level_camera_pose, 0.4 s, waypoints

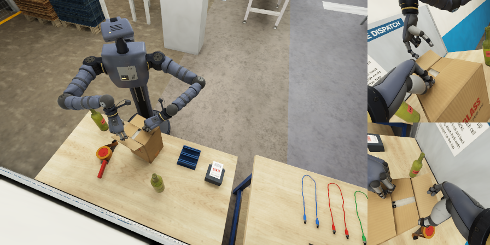R -349 914 536, 0 98 21, 26 21 -94, 76, tips 15 1 125, 23 91 126, 6 92 125, -10 40 66, -21 39 59. L -234 978 594, -44 89 -7, 75 42 51, 0, tips 14 -44 123, 23 -46 124, 5 -49 124, -10 -43 56, -22 -42 52. Base. Camera 1320, 1 84 55, 100 -1 0
R413728384500598521526521406076t500500500i500500500m500500500r500500500l500500500 L442745399456589493575542551000t500500500i500500500m500500500r500500500l500500500 B500500500

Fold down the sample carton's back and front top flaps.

R408725380503595530498530405075m500499500 L442745399456589493575541551000t503487496i498503498m501505497r500500499l500500499
